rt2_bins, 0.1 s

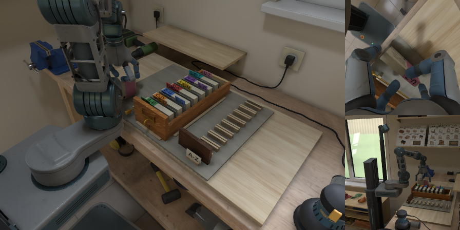R 422 102 103, 0 0 -100, 99 -17 0, 143, tips 0 -81 158, 21 0 124, 0 81 158, -21 0 124. Base. Camera -105 -494 604, 63 42 -65, 57 -82 2

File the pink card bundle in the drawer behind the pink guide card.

0 128 128 128 128 128 128 51 128 136 128 128 128 128 128 115 129 128 128 128 128 128 128
